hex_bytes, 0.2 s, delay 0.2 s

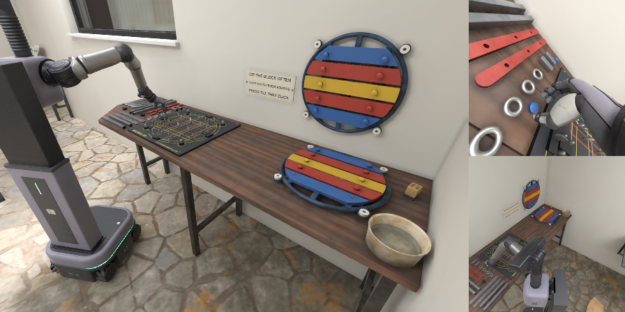R -514 556 1532, 0 100 0, 69 0 72, 29, tips 12 19 104, 20 60 105, 5 60 105, -8 34 55. Base. Camera 594, 0 51 86, 100 0 0

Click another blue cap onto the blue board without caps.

7EF81389A800800800A01800800800800800800800800800800800800800800800
